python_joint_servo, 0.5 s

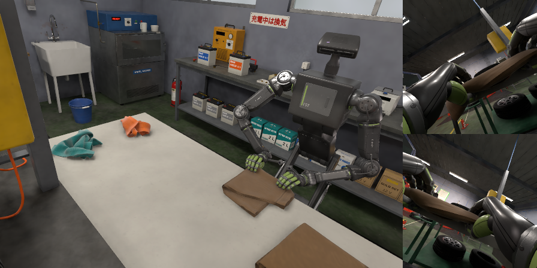R joints 42 31 -105 90 -74 -81 134, 489 -68 806, 90 25 -37, 38 0 93, 9, tips 16 41 120, 20 64 124, 4 66 124, -12 67 122, -28 67 110. L joints 5 22 -49 89 -111 -45 135, 494 71 807, 90 -23 -36, -37 0 -93, 24, tips 15 -28 124, 21 -67 125, 4 -67 125, -12 -67 121, -27 -69 109. Torso joints 408. Base. Camera 1442 400 1549, -66 -58 -47, -69 72 8
right.servo_j([0.734, 0.533, -1.834, 1.563, -1.294, -1.416, 2.331])
right.gripper.move(0.009)
right.move_thumb(0.016, 0.041, 0.120)
right.move_index(0.020, 0.064, 0.124)
right.move_middle(0.004, 0.066, 0.124)
right.move_ring(-0.012, 0.067, 0.122)
right.move_little(-0.028, 0.067, 0.110)
left.servo_j([0.091, 0.389, -0.852, 1.550, -1.944, -0.782, 2.355])
left.gripper.move(0.024)
left.move_thumb(0.015, -0.028, 0.124)
left.move_index(0.021, -0.067, 0.125)
left.move_middle(0.004, -0.067, 0.125)
left.move_ring(-0.012, -0.067, 0.121)
left.move_little(-0.027, -0.069, 0.109)
torso.move(0.408)
base.move(0.000, 0.000, 0.000)

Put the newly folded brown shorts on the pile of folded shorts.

right.servo_j([0.732, 0.534, -1.835, 1.568, -1.294, -1.417, 2.327])
right.gripper.move(0.000)
right.move_thumb(0.016, 0.042, 0.122)
right.move_index(0.021, 0.060, 0.125)
right.move_middle(0.004, 0.063, 0.124)
right.move_ring(-0.012, 0.061, 0.122)
right.move_little(-0.027, 0.063, 0.110)
left.gripper.move(0.005)
left.move_thumb(0.016, -0.043, 0.120)
left.move_index(0.021, -0.060, 0.124)
left.move_middle(0.004, -0.064, 0.124)
left.move_ring(-0.012, -0.062, 0.121)
left.move_little(-0.028, -0.064, 0.109)
